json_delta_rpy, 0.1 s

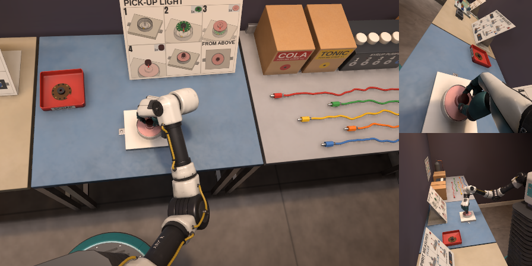R 503 -369 69, -1 0 -100, 58 82 -1, 9, tips 15 30 124, 16 64 126, 7 44 66, -10 40 59, -21 41 54. Base. Camera 82 -281 1075, 31 -22 -92, -32 -94 12

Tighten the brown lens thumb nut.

{"arm": {"position": {"x": 0.1, "y": 0.7, "z": 0.2}, "rotation": {"roll": -0.1, "pitch": -0.3, "yaw": -10.4}, "grip": 0.00}}
